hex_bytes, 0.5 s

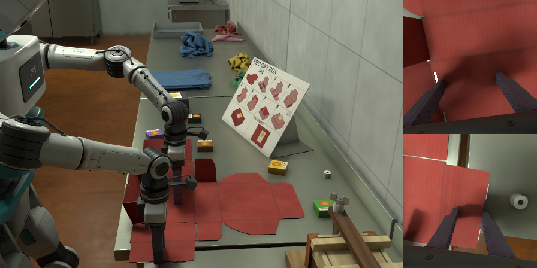R -111 736 954, 0 100 6, 3 6 -100, 47. L -78 736 1255, 1 100 0, 4 0 -100, 102. Base. Camera 750, 0 40 92, 100 1 0

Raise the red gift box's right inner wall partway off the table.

7FF7F07828EA7FA7F9A7E800800800800800800336800800800
